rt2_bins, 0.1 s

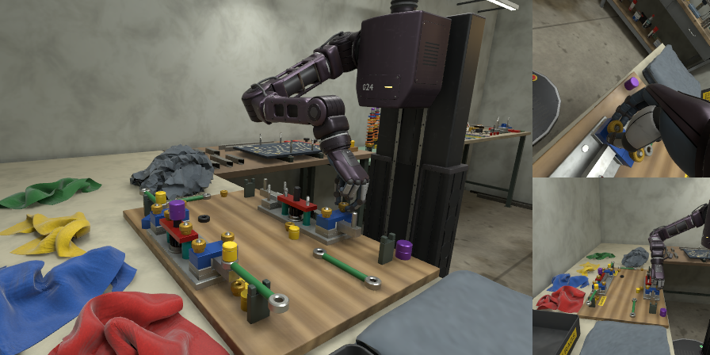R 337 102 92, 3 -20 -98, -15 97 -20, 15, tips 12 22 105, 20 50 105, 6 50 105, -8 34 49, -18 34 44. Base. Camera 879 545 319, -58 -78 -25, -81 59 3

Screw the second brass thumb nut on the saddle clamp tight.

0 128 128 128 128 128 127 254 128 129 128 128 128 128 128 128 128 128 129 127 128 128 128 128 128 128
